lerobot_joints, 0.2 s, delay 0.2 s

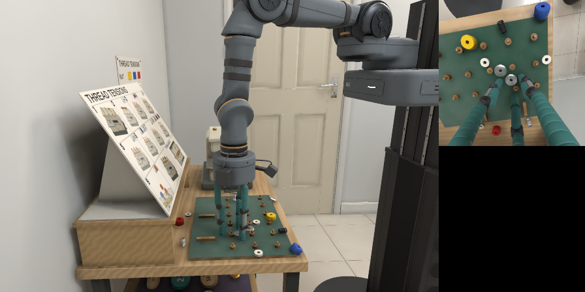R joints -34 14 75 99 -1 7 -17, 518 202 22, 0 0 -100, -55 83 0, 44. Torso joints 865. Base. Camera 561 832 413, -2 -96 -26, -100 2 -2
{"j1.pos": -33.5, "j2.pos": 14.2, "j3.pos": 74.5, "j4.pos": 99.2, "j5.pos": -0.8, "j6.pos": 7.2, "j7.pos": -16.9, "grip.pos": 35, "t1.pos": 864.8, "forward.pos": 0.0, "left.pos": 0.0, "turn_left.pos": 0.0}

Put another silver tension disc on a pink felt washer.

{"j1.pos": -33.4, "j2.pos": 14.1, "j3.pos": 74.8, "j4.pos": 99.1, "j5.pos": -0.3, "j6.pos": 7.0, "j7.pos": -17.2, "grip.pos": 19, "t1.pos": 864.5, "forward.pos": 0.0, "left.pos": 0.0, "turn_left.pos": 0.0}
